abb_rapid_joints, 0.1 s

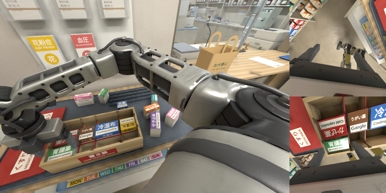R joints 94 8 -99 90 -87 82 -69, 415 31 106, 1 -1 -100, -50 -87 0, 90. L joints -2 87 19 131 99 -104 52, 289 350 195, 0 0 -100, 17 -99 0, 110. Torso joints 384. Base. Head -46 41. Camera 99 -61 466, 53 -55 -65, -72 -69 0
T_ROB_R: MoveAbsJ [93.8,8.5,-98.9,89.8,-87.0,81.9,-69.4], vmax, fine, tool0;
T_ROB_R: g_MoveTo 90.2;
T_ROB_L: MoveAbsJ [-1.8,87.3,18.5,131.1,99.2,-104.5,51.7], vmax, fine, tool0;
T_ROB_L: g_MoveTo 110.0;
Set_torso [384.1];
Set_base [0.0,0.0,0.0];
Set_head [-46.0,40.7];

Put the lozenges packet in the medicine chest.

T_ROB_R: MoveAbsJ [94.8,12.3,-98.6,88.8,-86.4,83.0,-72.8], vmax, fine, tool0;
T_ROB_R: g_MoveTo 81.2;
T_ROB_L: MoveAbsJ [-1.8,87.7,18.4,131.1,99.3,-104.2,51.7], vmax, fine, tool0;
